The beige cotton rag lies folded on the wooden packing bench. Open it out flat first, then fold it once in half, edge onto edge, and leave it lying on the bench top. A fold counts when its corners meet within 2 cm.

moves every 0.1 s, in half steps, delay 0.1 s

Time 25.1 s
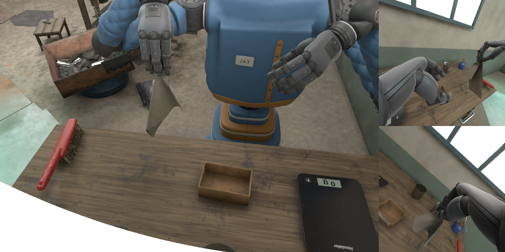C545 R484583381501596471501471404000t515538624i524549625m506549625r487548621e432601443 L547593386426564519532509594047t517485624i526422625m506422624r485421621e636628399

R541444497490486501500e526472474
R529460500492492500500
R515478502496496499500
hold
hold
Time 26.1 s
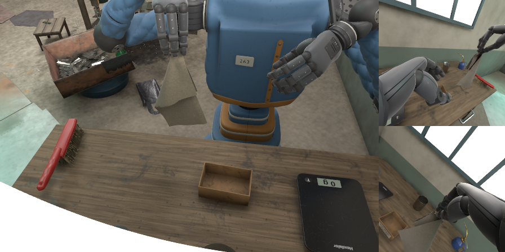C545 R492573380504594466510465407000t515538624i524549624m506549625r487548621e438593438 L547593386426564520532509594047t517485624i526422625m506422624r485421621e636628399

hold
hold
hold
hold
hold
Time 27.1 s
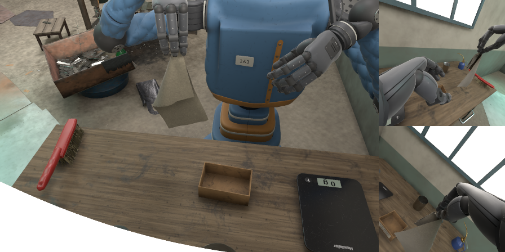C545 R492573380504594466510465407000t515538624i524549624m506549625r487548621e438593438 L547593386426564519532509594047t517485624i526422625m506422624r485421621e636628399

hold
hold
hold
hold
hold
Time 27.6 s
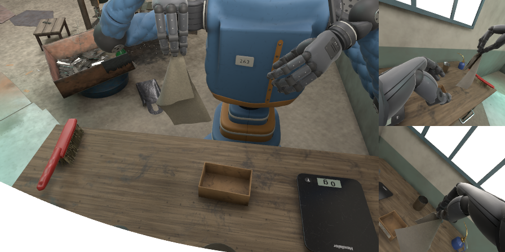C545 R492573380504594466510465407000t515538624i524549624m506549625r487548621e438593438 L547593386426564520532509594047t517485624i526422625m506422624r485421621e636628399

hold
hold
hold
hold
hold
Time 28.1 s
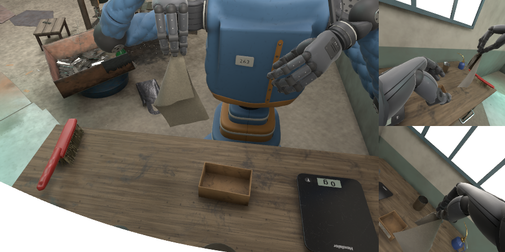C545 R492573380504594466510465407000t515538624i524549624m506549625r487548621e438593438 L547593386426564520532509594047t517485624i526422625m506422624r485421621e636628399

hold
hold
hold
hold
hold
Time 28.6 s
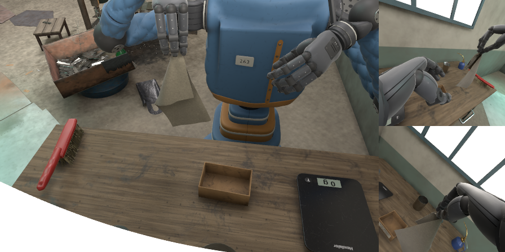C545 R492573380504594466510465407000t515538624i524549624m506549625r487548621e438593438 L547593386426564520532509594047t517485624i526422625m506422624r485421621e636628399

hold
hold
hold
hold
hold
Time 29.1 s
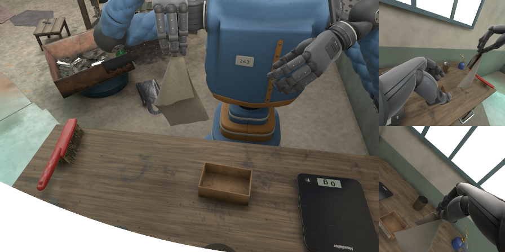C545 R492573380504594466510465407000t515538624i524549624m506549625r487548621e438593438 L547593386426564520532509594047t517485624i526422625m506422624r485421621e636628399

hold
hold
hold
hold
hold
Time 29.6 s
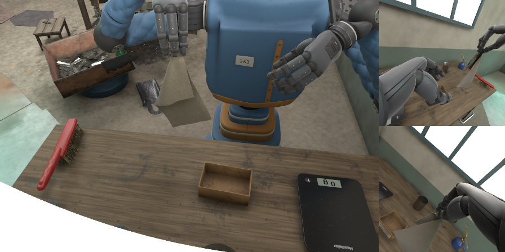C545 R492573380504594466510465407000t515538624i524549624m506549625r487548621e438593438 L547593386426564520532509594047t517485624i526422625m506422624r485421621e636628399

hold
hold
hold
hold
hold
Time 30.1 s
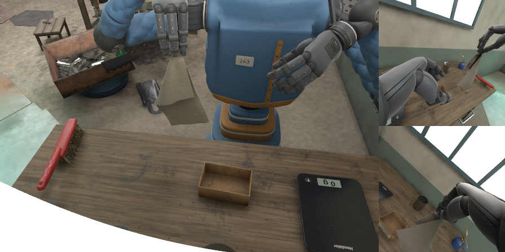C545 R492573380504594466510465407000t515538624i524549624m506549625r487548621e438593438 L547593386426564520532509594047t517485624i526422625m506422624r485421621e636628399

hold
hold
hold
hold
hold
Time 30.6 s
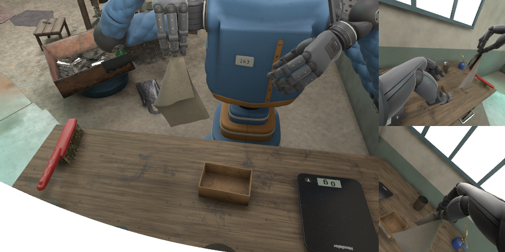C545 R492573380504594466510465407000t515538624i524549624m506549625r487548621e438593438 L547593386426564520532509594047t517485624i526422625m506422624r485421621e636628399

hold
R502496501507500502500e502486499 L477496498501488504500t500495500i500504500m500504500r500505500
R502496499515502502500e501470504 L450496493504476507500i500505500m500505500
R500496500519502501500e505464503 L435494491505468509500t500499500i500501500m500501500r500505500
R500496500519502503500e504464505 L431494490505466511500t500492499i500504500m500502500
R502498499518502503500e507464502 L429494491505464511500t500499500i500501500e443472489
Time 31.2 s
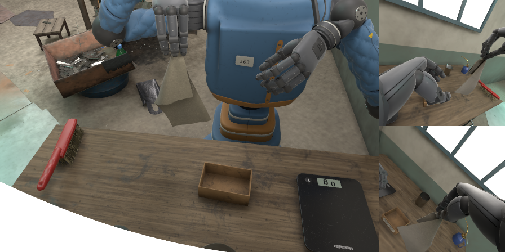C545 R492573380503597475509474404000t515538624i524549624m506549626r487548621e438587439 L537592384421560509517507598039t517481624i526425625m506425624r485426621e627627397

R504496499517504501500e509468502 L427494492505464511500t500494499i500504499e454450486
R504496499517504501500e511468501 L427494492503464512500t500502500i500500499e453440486
R501498498517502501500e511468501 L430494489505466511500i500499500e445440490
R501498498517502501500e511468501 L439494490505470509500e447446496
R502496499517504501500e513470501 L450494493504476507500e454456500
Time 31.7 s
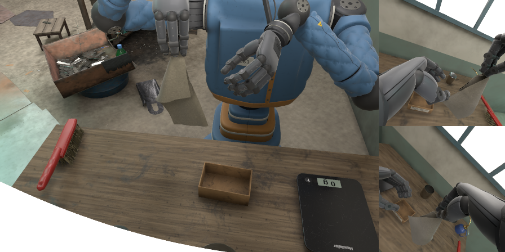C545 R492573379501600492507492401000t515538624i524549625m506550626r487548621e440578440 L517591380416552484483502599035t517478623i526427624m506426624r485427621e612614394

R503496503511502501500 L473496499501486504500e473474501
R505496503502500501500
R504498501 L504498501
L504496501
hold
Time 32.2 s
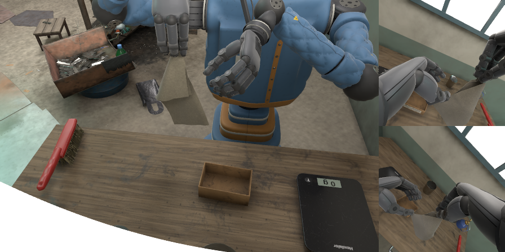C545 R492573379500600500506500400000t515538624i524549624m506550626r487548621e442573440 L510591379417550475472500596037t517479623i526426624m506426624r485427621e605607395

hold
L503496503
hold
hold
hold
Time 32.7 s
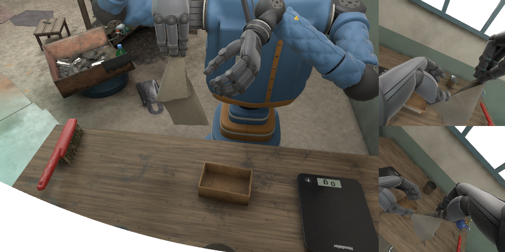C545 R492573379500600500506500400000t515538624i524549624m506550626r487548621e442574440 L510590379417550476472500596037t517479623i526426624m506426624r485427621e605607395

hold
hold
hold
R501496504485500500500
R502496508470500498500
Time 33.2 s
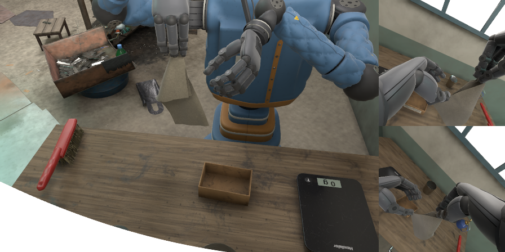C545 R492573379500600500506500400000t515538624i524549624m506550626r487548621e442574440 L510590379417550476472500596037t517479623i526426624m506426624r485427621e605607395

R501498510464500498500
R502498508464500498500
R502500508464500498500
R502500508464500498500
R502498508463500496500
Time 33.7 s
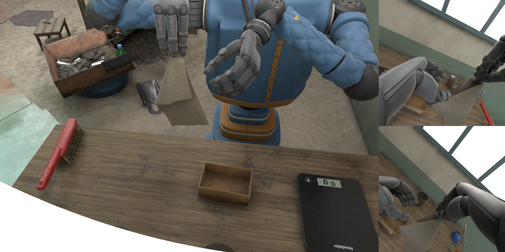C545 R491573380501595468505468405000t515538624i524549624m506549626r487548621e433581447 L510590379417550476472500596037t517479623i526426624m506426624r485427621e605607395

R502500508464500498500e472528533
R502500506464500498500
R502500506464500498500
R502502506464498498500
R504502505468498497500
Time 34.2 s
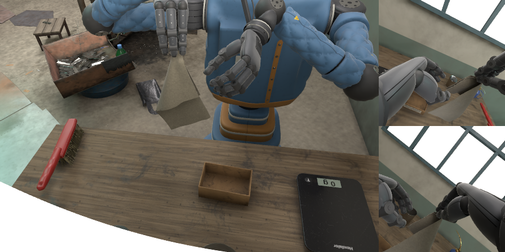C545 R491573380503578437504437422000t515538624i524549624m506549625r487548621e426589456 L510590379417550476472500596037t517479623i526426624m506426624r485427621e605607394

R504500505481500497500
hold
hold
hold
hold
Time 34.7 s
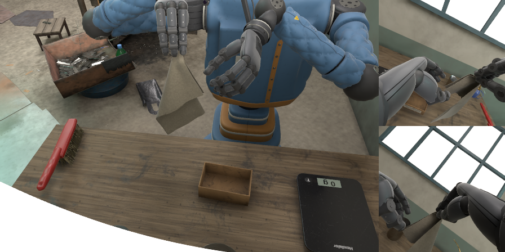C545 R492573380505567426503426433000t515538624i524549624m506549625r487548621e423593460 L510590379417550476472500596037t517479623i526426624m506426624r485427621e605607394

hold
hold
hold
hold
hold
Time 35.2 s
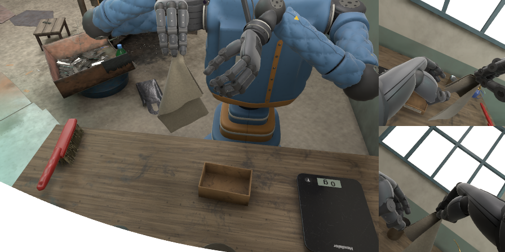C545 R491573380505567426504426433000t515538624i524549624m506549625r487548621e423593460 L510590379417550476472500596037t517479623i526426624m506426624r485427621e605607394

hold
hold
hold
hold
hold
